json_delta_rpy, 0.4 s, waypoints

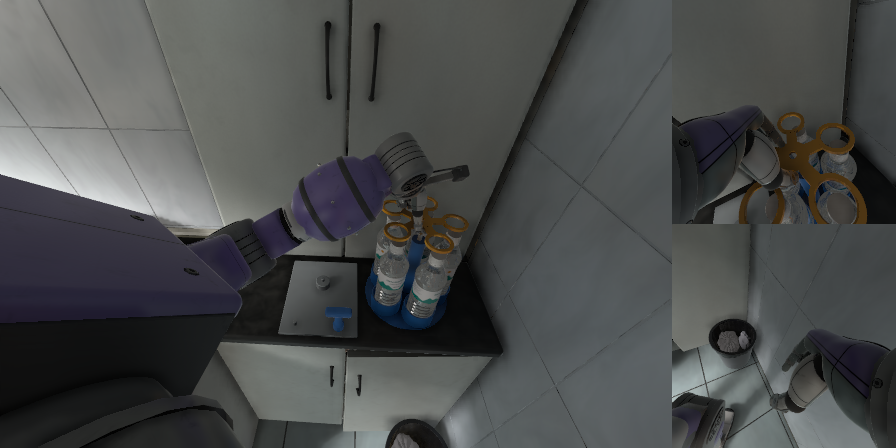R 117 -227 605, -14 24 -96, 95 -24 -20, 25, tips 15 19 125, 15 75 126, 7 44 74, -10 40 66. L 536 217 1071, 16 -22 -96, -83 -56 -1, 25, tips 15 -18 124, 14 -71 125, 7 -45 63, -10 -43 56. Base. Head 40 40. Camera 66 54 1446, 59 49 -64, 64 -77 0

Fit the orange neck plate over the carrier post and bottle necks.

{"right": {"position": {"x": -0.6, "y": 0.4, "z": 0.0}, "thumb": {"thumb_x": 0.1, "thumb_y": 0.2, "thumb_z": 0.2}, "index": {"index_x": 0.0, "index_y": -0.1, "index_z": 0.0}, "middle": {"middle_x": 0.0, "middle_y": 0.1, "middle_z": 0.1}, "ring": {"ring_x": 0.0, "ring_y": 0.0, "ring_z": -0.8}}, "left": {"position": {"x": 3.9, "y": -4.7, "z": -10.0}, "rotation": {"roll": -0.3, "pitch": -0.4, "yaw": -0.6}, "grip": 0.10, "thumb": {"thumb_x": 0.0, "thumb_y": -7.0, "thumb_z": -1.0}, "index": {"index_x": 2.0, "index_y": 7.0, "index_z": -1.0}, "middle": {"middle_x": 0.0, "middle_y": 0.0, "middle_z": -0.1}, "ring": {"ring_x": 0.0, "ring_y": 0.0, "ring_z": -0.1}}, "base": {"forward": -0.2, "left": -0.1, "turn_left": 0.0}}
